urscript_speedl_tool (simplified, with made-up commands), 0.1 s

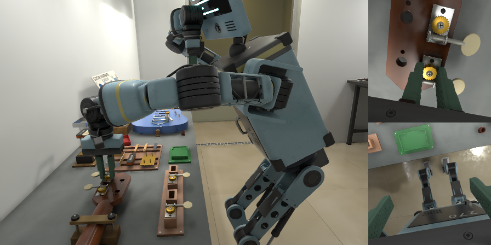R 31 92 1012, 0 100 0, -4 0 100, 110. L -247 359 689, 0 100 0, -100 0 1, 19. Base. Camera 430, -1 28 96, 100 4 0

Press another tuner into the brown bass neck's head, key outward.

right: speedl(in_tool([0.000, 0.000, 0.000, 0.00, 0.00, 0.00]), a=5)
right: rq_move(0)
left: speedl(in_tool([0.002, -0.001, 0.065, 0.00, 0.00, 0.00]), a=5)
left: rq_move(255)
set_base([0.000, 0.000, 0.00])
